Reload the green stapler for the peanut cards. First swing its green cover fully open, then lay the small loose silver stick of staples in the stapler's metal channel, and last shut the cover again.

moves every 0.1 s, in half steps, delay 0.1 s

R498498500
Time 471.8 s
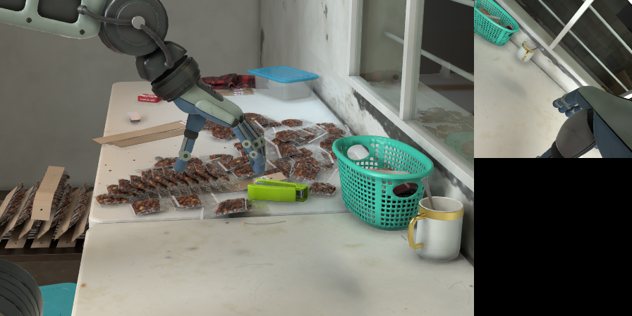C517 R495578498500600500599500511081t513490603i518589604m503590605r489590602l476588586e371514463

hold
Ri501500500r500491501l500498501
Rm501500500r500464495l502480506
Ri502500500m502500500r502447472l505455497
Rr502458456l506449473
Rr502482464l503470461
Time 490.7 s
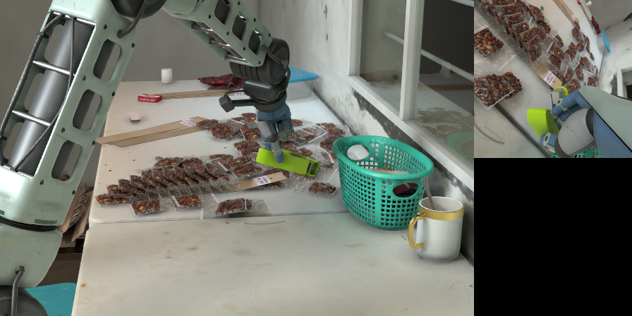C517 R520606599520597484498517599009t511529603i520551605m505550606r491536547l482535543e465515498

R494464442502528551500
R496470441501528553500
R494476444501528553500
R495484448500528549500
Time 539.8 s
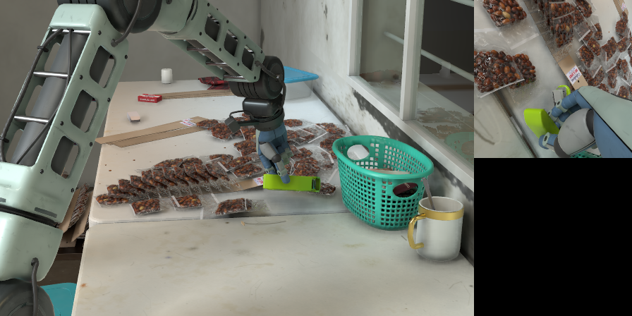C517 R523623611545584471481541589008t512527604i520548605m505548606r492536547l481535542e458525525

R499512496518500498500
R499514496522500497500
R500516498522500499500
R500518498522500499500
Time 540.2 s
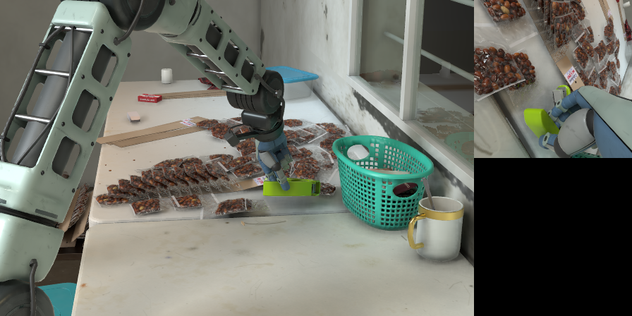C517 R524627611546587483481528594008t512527604i520548605m505548606r492536547l481535542e460523521

R499518496522500497500
R499516496520502497500
R497512497514502499500
R498510499512500499500
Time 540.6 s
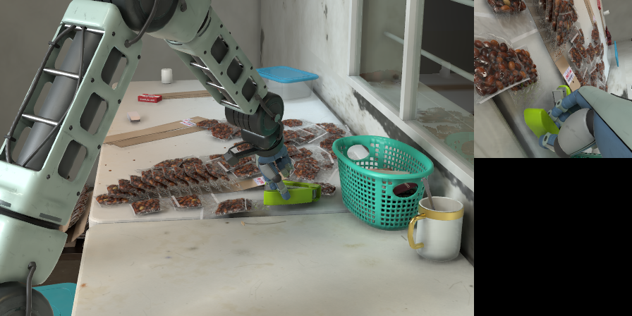C517 R524631611547588495483515597008t512527604i520548605m505548606r492536547l481535542e465523517

R498508499510500500500
R499506496506500501500
R498502499504500499500
hold
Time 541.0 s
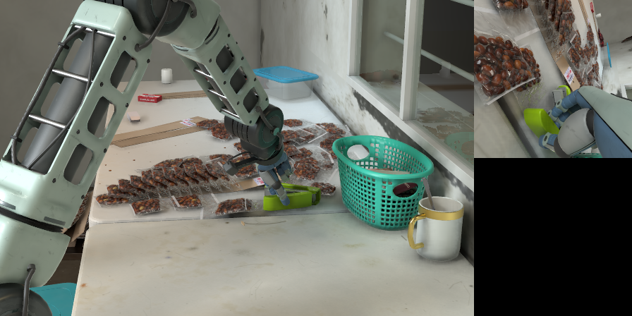C517 R524633611548588499483510598008t512527604i520548605m505548605r492536547l481535542e469523515

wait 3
Rt505532485i497484492m498483490
Rt501512497i499494498m499494497
Rt500499500i500501500m499501500
Rt500499499i500502500m499502500
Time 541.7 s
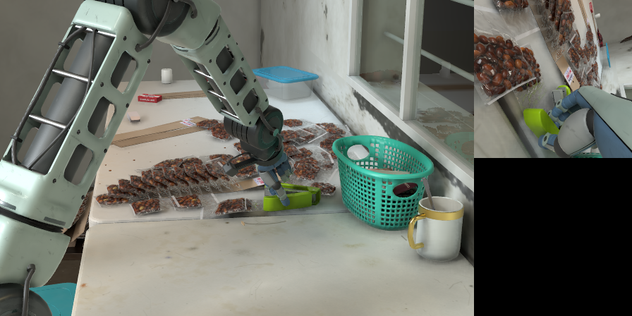C517 R524633611548588500483510598010t512526605i520548605m506548606r492536547l481535542e469523515

Rt500498499i500503500m500503500
Rt500497500i500504500m500503500
Rt501492500i500512500m500511499r500499504l500499503
Rt501494500i500510500m500509499r500499503
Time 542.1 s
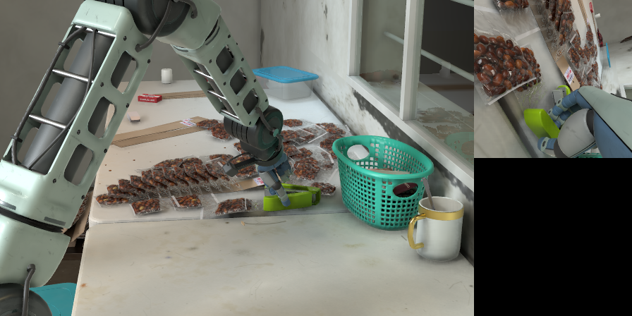C517 R524633611548588500483510598017t512523604i520552605m505553606r492536547l481535543e469523515

Rt500497500i500505500m500505499r500499506l501498505
Rm500501500r500499504l500499502
Rt500501500r500500503l501498503
Rr500500502l501499502
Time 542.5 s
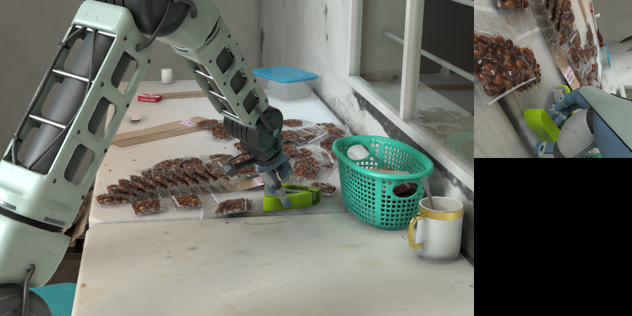C517 R524633611548588500483510598029t512519604i520559605m505560605r492534554l482532548e469523515

hold
Rr500500501l500500501
Rr500500501
R498490500
R498482500l500501501
R498468499
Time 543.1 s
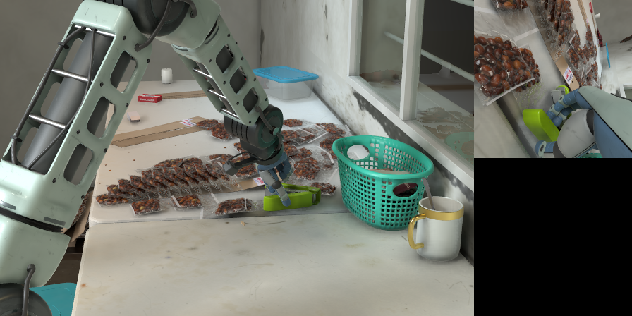C517 R524631611548588500483510598028t512519604i520559605m505560605r492534555l482532550e468523514

R498460500500502502500
R503462505503508514500
R509470512504514526500e516504496
R516480517505520536500
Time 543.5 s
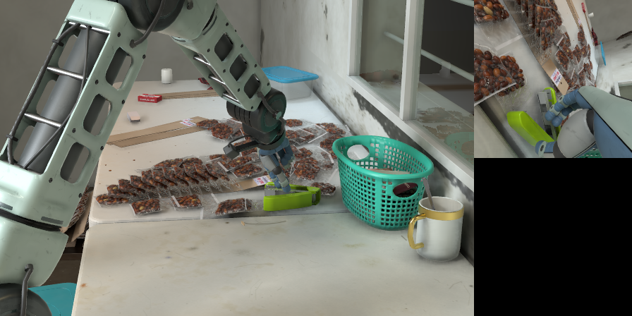C517 R524624613539592499488507599028t512519604i520559605m505560605r492534555l482533550e468521512

R517484520506524542500
R521490519507524544500
R517490518508522539500
R514492513505516528500
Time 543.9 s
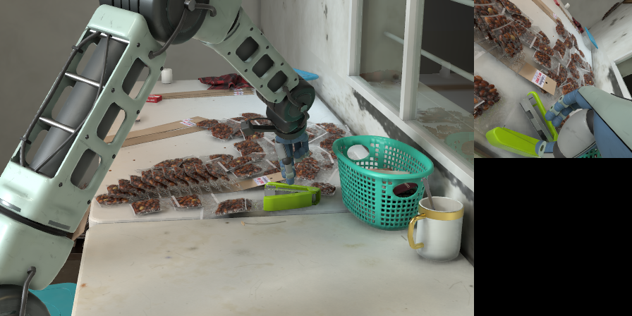C517 R528623617509600499504501600028t512519604i520559605m505560605r492534555l482533550e476526514

R506492509502510518500
R501496504
R500496500500502502500
R498496499
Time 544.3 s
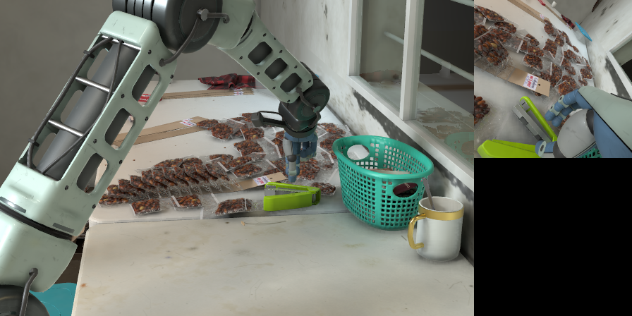C517 R528622618500600500509500600028t512519604i520559605m505560605r492534555l482533550e478528514

hold
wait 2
Rt500492500i500509500m500508500
Rt500483500i500517500m500516500
Rt500477500i500523500m500523500
